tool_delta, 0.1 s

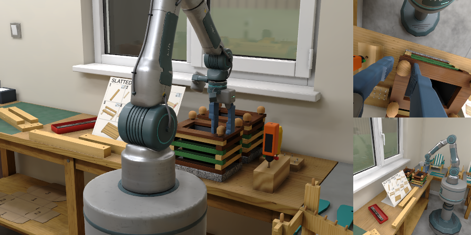R 139 460 1513, 0 100 0, -83 0 56, 43. Base. Camera 647, 0 27 96, 100 0 0

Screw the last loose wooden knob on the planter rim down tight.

R510497500500500437500 B500500500
